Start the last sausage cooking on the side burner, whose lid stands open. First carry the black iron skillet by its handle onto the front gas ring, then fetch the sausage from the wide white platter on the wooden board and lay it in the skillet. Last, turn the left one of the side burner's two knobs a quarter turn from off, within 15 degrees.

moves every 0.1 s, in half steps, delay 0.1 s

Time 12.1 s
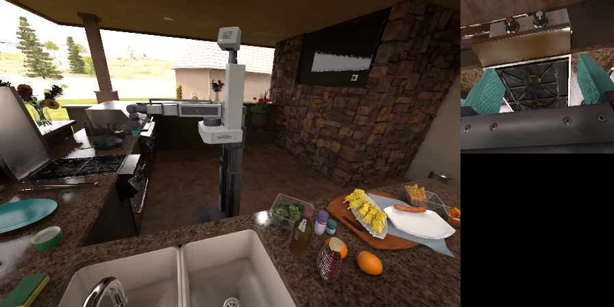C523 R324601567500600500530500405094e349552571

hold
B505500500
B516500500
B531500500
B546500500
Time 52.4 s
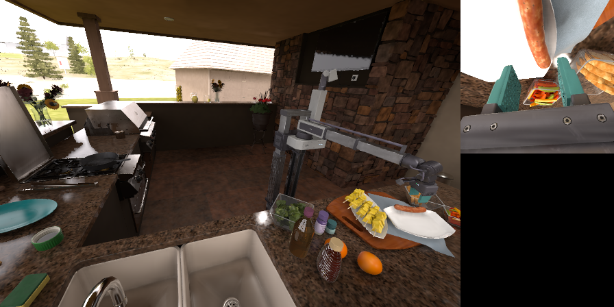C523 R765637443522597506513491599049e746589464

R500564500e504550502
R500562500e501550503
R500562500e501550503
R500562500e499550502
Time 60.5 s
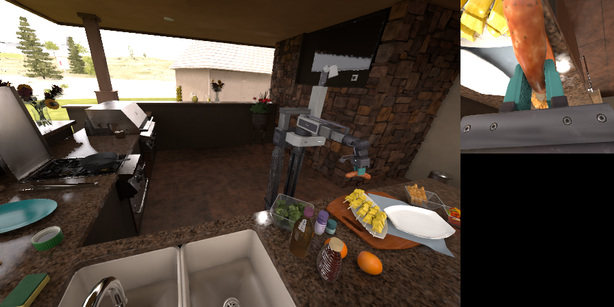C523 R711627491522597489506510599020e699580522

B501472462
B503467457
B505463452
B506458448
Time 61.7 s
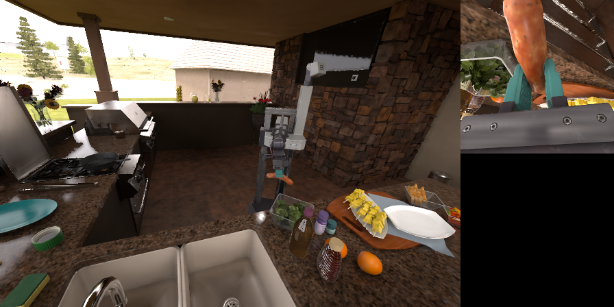C523 R573627474514597480552510585020e581580508

B540436422
B544438422
B548440422
B552441420
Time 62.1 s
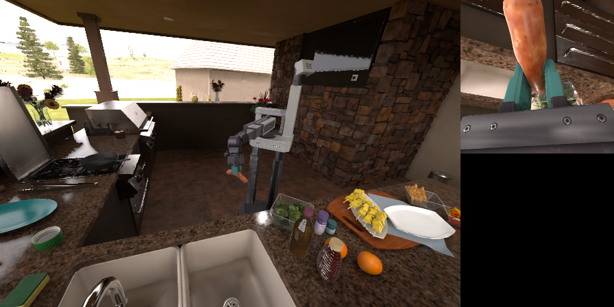C523 R507627479509597477570510571020e523580510

B555446421
B558450421
B558454422
B558459425
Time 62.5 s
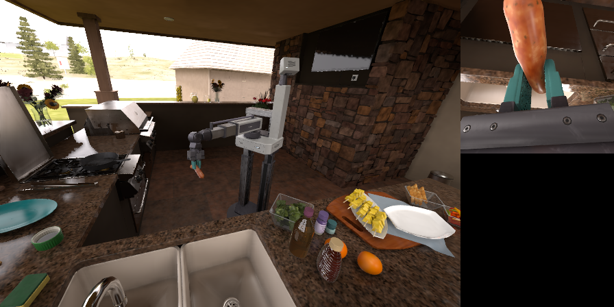C523 R437628492503597476586510551020e454580522

B558464426
B557469429
B555474432
B552479436
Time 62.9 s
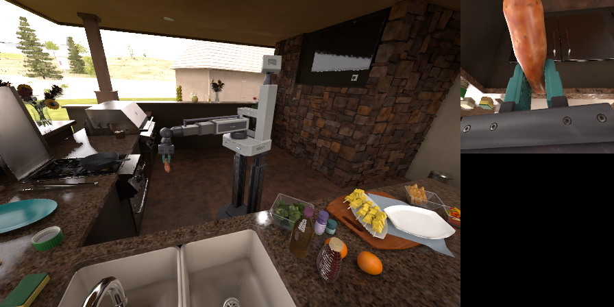C523 R393627508499597475594510534020e420580532

B550482438
B547485441
B542489447
B538492452
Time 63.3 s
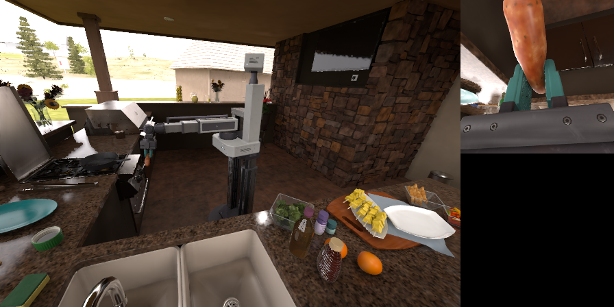C523 R357628527495597476598510517020e386580547

B534495456
B530496459
B525497465
B521498471
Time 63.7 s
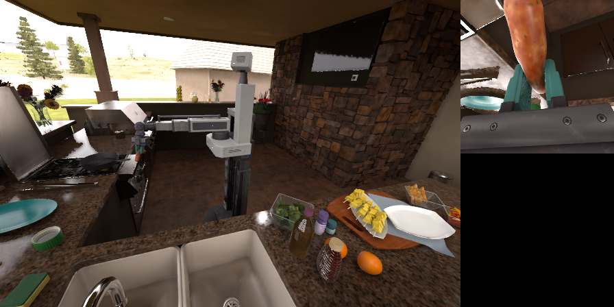C523 R335628542492597477599510505020e366580559

B517499476
B513500482
B509500488
B505500493
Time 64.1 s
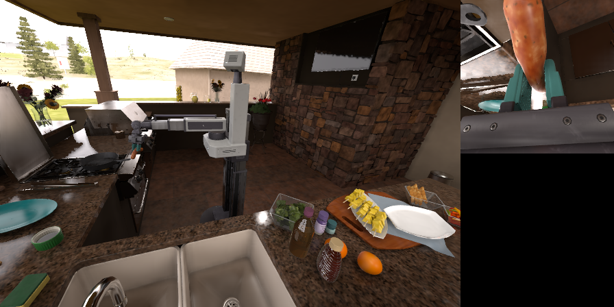C523 R326627551490597478600510498020e356580566

hold
hold
hold
hold
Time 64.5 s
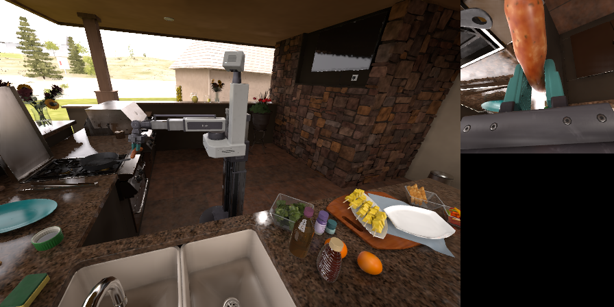C523 R325627552490597478599510497020e355580568

hold
R478500502501498503500
R452498504
R421498507502496505500
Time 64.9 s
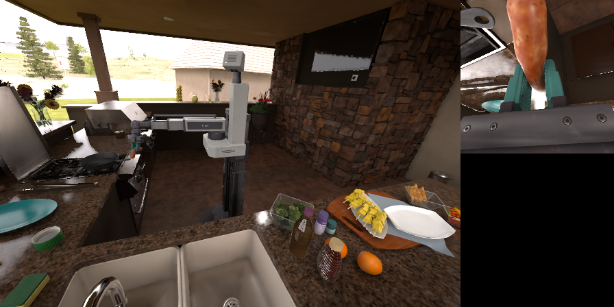C523 R323627552489597478599511498020e354580568

R402500508501496507500
R389500512502494508500
R385498515502494508500
R382498516502494508500
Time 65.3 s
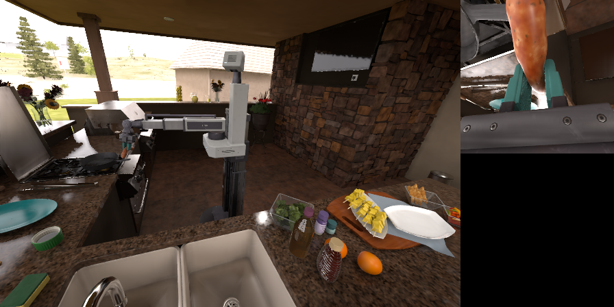C523 R304627553486597478599515501020e338580568

R384498516502496508500
R385498519502496508500
R386498522501494510500
R385498524501494510500
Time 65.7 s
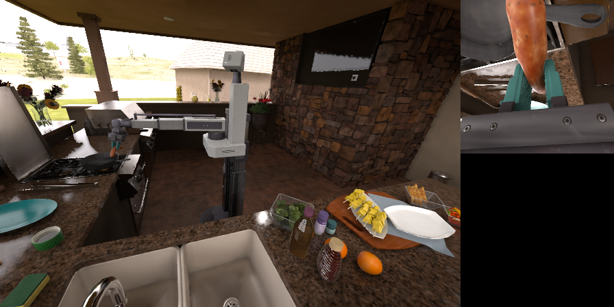C523 R282627556482596479598519505020e318580569

R386498525504494509500
R388496526504494509500
R393496526504496509500
R410498524502496508500
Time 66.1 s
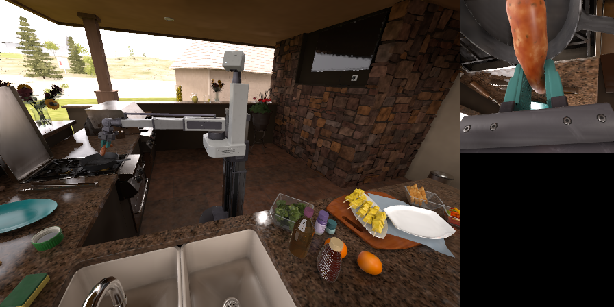C523 R257626561477595481596525510020e293580573

R433498518
R464500512501498503500
R485500506
hold
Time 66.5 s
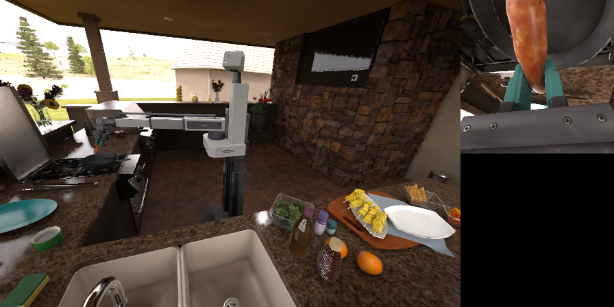C523 R248626564475595481595527512020e285580575

hold
hold
hold
hold
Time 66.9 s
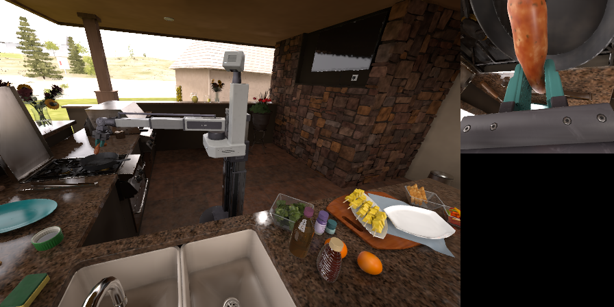C523 R248626564475595481595528512020e285580575

R500502500
R500512500e501512498
R500526500e501528498
R500542500e499540497
R500556500e499548497
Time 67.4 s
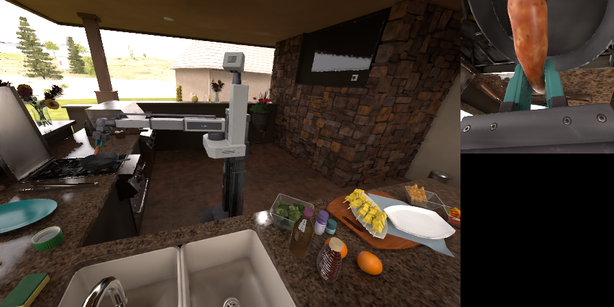C523 R248629564475595481595528512020e285584575

R500564500e497550496
R500564500e497550496
R500564500e499550497
R500560500e500550500
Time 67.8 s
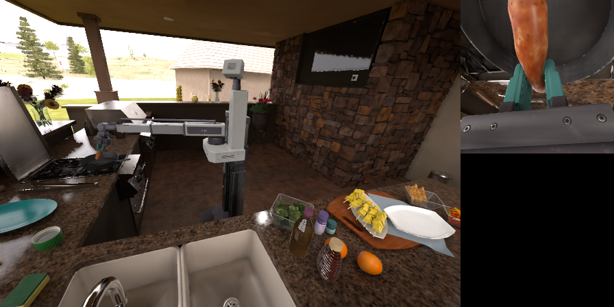C523 R248638564476595482596527512020e285592575

R500560500e500550500
R502562501e500550500
R502560501e500550500
R500560500e500550500
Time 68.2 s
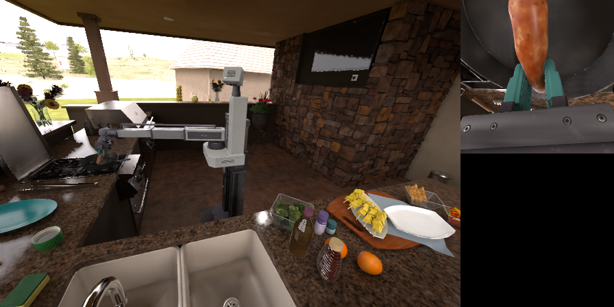C523 R248648564476595482596527512020e285602575

R500558500e500550500
R500550500e504550502
R500536500e504538502
hold
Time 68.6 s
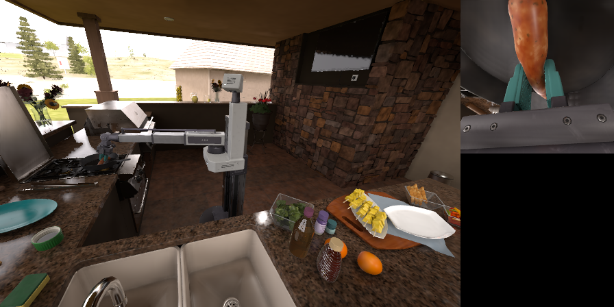C523 R248658564475595481596527512020e285612575

R500502500
hold
hold
R500500500500500500527
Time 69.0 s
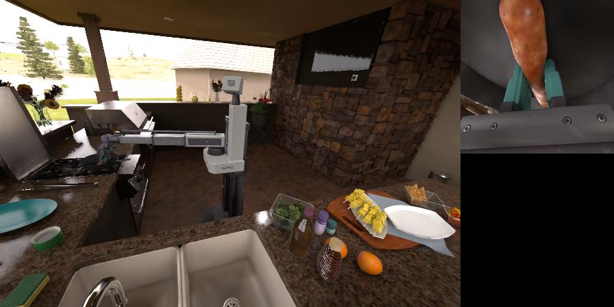C523 R248660564475595481595528512020e285614575

hold
hold
hold
hold
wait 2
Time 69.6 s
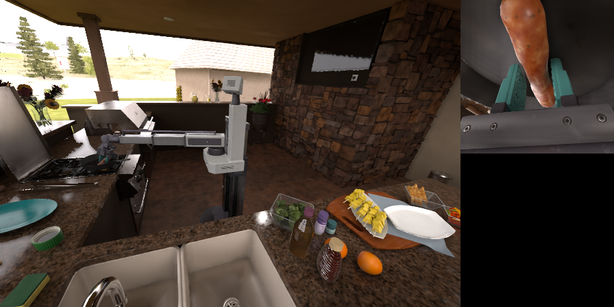C523 R248660564475595481595528512038e285614575

hold
hold
hold
hold
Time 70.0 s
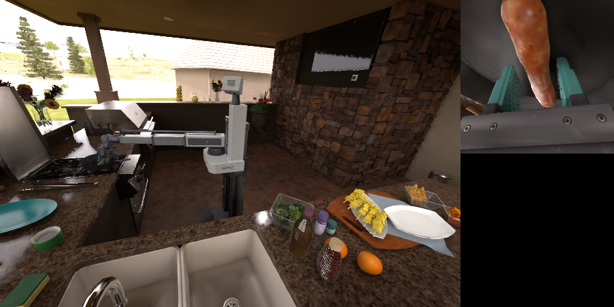C523 R248660564475595481595528512047e285614575

R500490500e500490500
R500474500e501474498
R500454500e502458501
R500440500e504450502
